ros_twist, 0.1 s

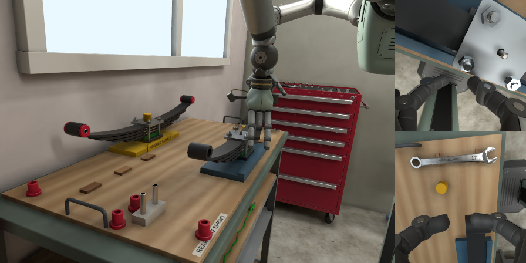R 452 -301 190, 0 -1 -100, -100 0 0, 23, tips 0 -21 128, 23 98 133, 0 20 131, -23 102 129. L 368 116 112, 3 -7 -100, 35 -93 8, 23, tips 0 18 144, 23 -87 140, 0 -22 148, -23 -86 141. Base. Camera 184 967 343, 39 -88 -26, -91 -42 5

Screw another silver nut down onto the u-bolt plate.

right_twist: {linear: {x: 0.027, y: 0.008, z: -0.010}, angular: {x: 0.00, y: 0.00, z: 0.00}}
right_gripper: {position: 0.023}
right_thumb: {thumb_x: 0.000, thumb_y: 0.000, thumb_z: 0.000}
right_index: {index_x: 0.000, index_y: 0.000, index_z: 0.000}
right_middle: {middle_x: 0.000, middle_y: 0.000, middle_z: 0.000}
right_ring: {ring_x: 0.000, ring_y: 0.000, ring_z: 0.000}
left_twist: {linear: {x: 0.021, y: 0.004, z: -0.013}, angular: {x: -0.10, y: 0.15, z: 1.84}}
left_gripper: {position: 0.023}
left_thumb: {thumb_x: 0.000, thumb_y: 0.000, thumb_z: 0.000}
left_index: {index_x: 0.000, index_y: -0.022, index_z: -0.016}
left_middle: {middle_x: 0.000, middle_y: 0.000, middle_z: 0.000}
left_ring: {ring_x: 0.000, ring_y: -0.019, ring_z: -0.014}
cmd_vel: {linear: {x: 0.008, y: 0.001}, angular: {z: 0.00}}
